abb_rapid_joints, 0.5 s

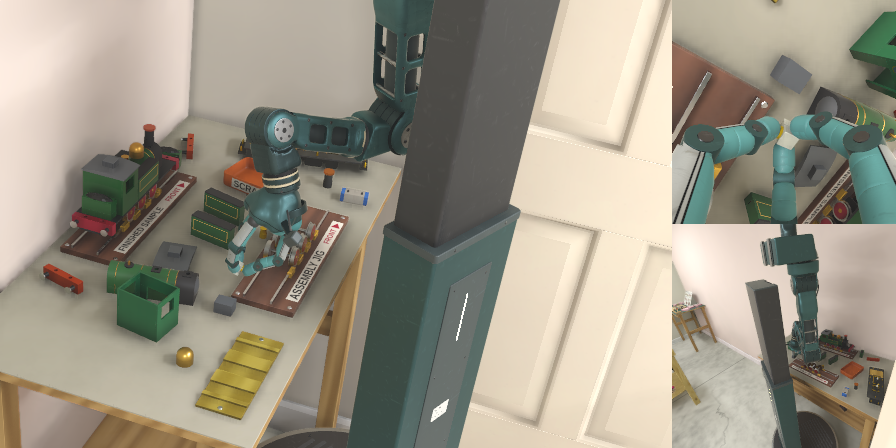R joints -78 -16 122 21 -112 47, 117 242 70, 21 34 -91, 79 49 37, 11, tips 0 -13 151, 13 7 152, -13 7 152. Torso joints 833. Base. Camera -850 1215 1013, 53 -66 -52, -72 -68 12
MoveAbsJ [-77.5,-15.9,121.6,20.6,-111.9,47.2], vmax, fine, tool0;
g_MoveTo 11.3;
Set_thumb [0.0,-12.6,151.2];
Set_index [12.8,7.4,151.6];
Set_middle [-12.5,7.2,151.9];
Set_torso [832.7];
Set_base [0.0,0.0,0.0];

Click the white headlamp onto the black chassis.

MoveAbsJ [-60.8,-22.2,128.8,-7.2,-112.0,11.3], vmax, fine, tool0;
g_MoveTo 0.0;
Set_thumb [0.0,-2.6,146.0];
Set_index [-1.8,-1.1,143.0];
Set_middle [2.0,-1.2,143.2];
